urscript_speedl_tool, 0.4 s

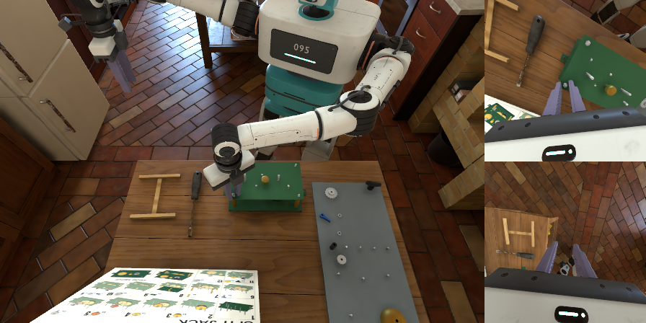R -373 532 664, 0 100 0, 2 0 100, 40. L -50 712 365, 0 100 0, 83 0 55, 18. Base. Camera 812, -3 83 56, 100 3 0

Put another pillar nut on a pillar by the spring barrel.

speedl(in_tool([0.000, 0.000, 0.000, 0.00, 0.00, 0.00]), a=5) # right
rq_move(175) # right
speedl(in_tool([-0.038, 0.044, -0.102, 0.00, 0.00, -0.01]), a=5) # left
rq_move(219) # left
set_base([0.000, 0.000, 0.000])
